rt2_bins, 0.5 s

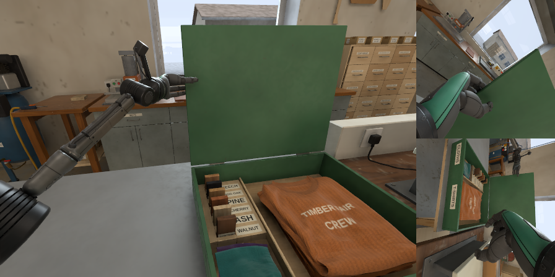R 345 -542 1135, 58 -26 -77, 41 91 1, 40, tips 15 9 124, 15 84 125, 6 44 74, -10 40 66, -21 39 59. L 789 158 1243, 60 -80 -3, -79 -60 5, 20, tips 15 -30 124, 21 -65 126, 4 -65 126, -13 -65 122, -29 -68 109. Base. Head 8 18. Camera 151 13 1331, 90 13 -43, 14 -99 -2

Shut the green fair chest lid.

0 128 128 128 128 128 128 151 128 128 128 128 128 128 128 128 128 128 128 128 128 128 128 83 114 144 141 98 109 209 128 128 128 128 128 128 128 128 128 128 128 128 128 129 128 128 128 128 128 128
